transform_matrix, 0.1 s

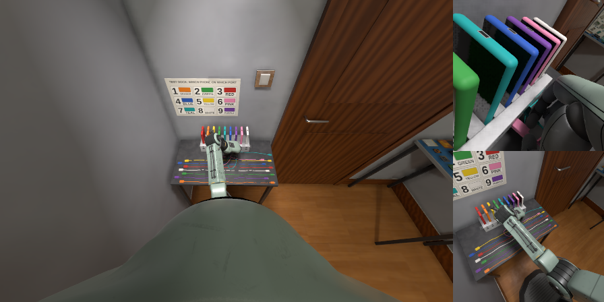R 676 -16 812, 14 7 -99, 28 -96 -3, 2, tips 20 41 129, 25 70 132, 8 54 76, -14 52 68. Base. Camera 101 1 1644, 58 1 -82, 2 -100 0
matrix: 0.950 0.280 0.140 0.676 0.273 -0.960 0.069 -0.016 0.153 -0.028 -0.988 0.812; gripper: 0.002; thumb: 0.020 0.041 0.129; index: 0.025 0.070 0.132; middle: 0.008 0.054 0.076; ring: -0.014 0.052 0.068
base: 0.000 0.000 0.000

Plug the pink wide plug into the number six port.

matrix: 0.948 0.285 0.139 0.671 0.277 -0.958 0.072 -0.016 0.154 -0.030 -0.988 0.815; thumb: 0.019 0.040 0.129; index: 0.024 0.071 0.131; ring: -0.014 0.051 0.068
